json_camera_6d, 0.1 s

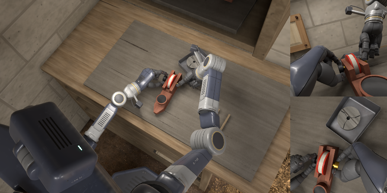R 158 -57 1241, -71 49 51, 45 -23 86, 9, tips 15 30 124, 15 64 125, 7 45 63, -11 43 56, -22 42 50. L 87 -84 1267, 81 -2 59, -25 89 37, 12, tips 16 -28 124, 16 -65 126, 7 -45 63, -10 -43 56, -22 -42 51. Base. Camera 1165, -14 -43 -89
{"right": {"position": [0.158, -0.057, 1.241], "rotation": [-0.543, -0.838, 0.059, 0.453, -0.233, 0.861], "gripper": 0.009, "thumb": [0.015, 0.030, 0.124], "index": [0.015, 0.064, 0.125], "middle": [0.007, 0.045, 0.063], "ring": [-0.011, 0.043, 0.056], "little": [-0.022, 0.042, 0.050]}, "left": {"position": [0.087, -0.084, 1.267], "rotation": [0.531, 0.447, -0.720, -0.249, 0.894, 0.372], "gripper": 0.012, "thumb": [0.016, -0.028, 0.124], "index": [0.016, -0.065, 0.126], "middle": [0.007, -0.045, 0.063], "ring": [-0.010, -0.043, 0.056], "little": [-0.022, -0.042, 0.051]}, "base": [0.000, 0.000, 0.000]}

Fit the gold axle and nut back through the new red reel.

{"right": {"position": [0.160, -0.056, 1.241], "rotation": [-0.544, -0.837, 0.059, 0.457, -0.236, 0.857], "gripper": 0.000, "thumb": [0.018, 0.044, 0.120], "index": [0.018, 0.050, 0.120], "middle": [0.007, 0.045, 0.063], "ring": [-0.010, 0.043, 0.056], "little": [-0.022, 0.042, 0.050]}, "left": {"position": [0.086, -0.084, 1.267], "rotation": [0.526, 0.452, -0.720, -0.251, 0.892, 0.377], "gripper": 0.000, "thumb": [0.017, -0.041, 0.120], "index": [0.018, -0.052, 0.121], "middle": [0.007, -0.045, 0.063], "ring": [-0.011, -0.044, 0.055], "little": [-0.022, -0.042, 0.051]}, "base": [0.000, 0.000, 0.000]}
